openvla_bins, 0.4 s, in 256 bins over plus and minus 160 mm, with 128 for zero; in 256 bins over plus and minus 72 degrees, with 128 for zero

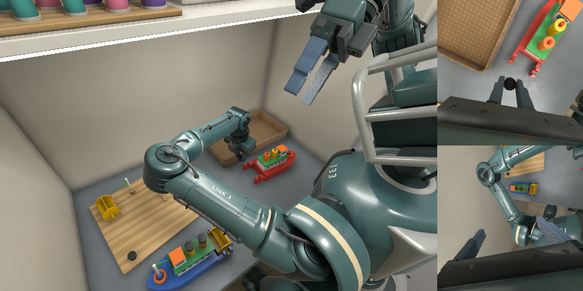R 137 -87 342, -43 85 31, 52 -5 85, 110. L 87 41 810, 14 60 79, 74 46 -48, 24. Base. Camera 710, 2 -73 -68

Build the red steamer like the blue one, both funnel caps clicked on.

128 128 128 128 128 128 255 211 98 141 128 146 144 42 128 128 128
